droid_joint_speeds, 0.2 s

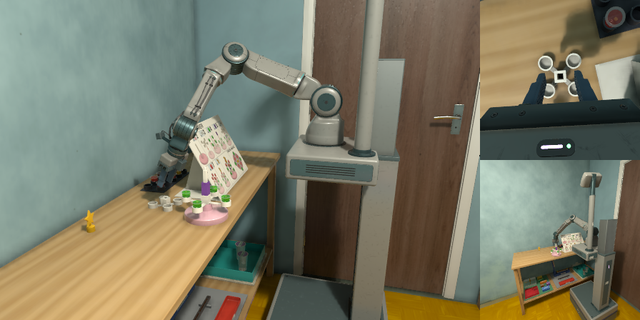R joints -4 62 44 97 -93 49 -72, 595 291 94, 43 -5 -90, -14 -99 -1, 46. Torso joints 600. Base. Camera -34 1408 525, 28 -92 -27, -96 -29 0

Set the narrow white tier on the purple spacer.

[-0.07, 0.20, -0.11, -0.15, -0.07, -0.06, 0.06, 0.66, -0.001, 0.000, 0.000, 0.00]
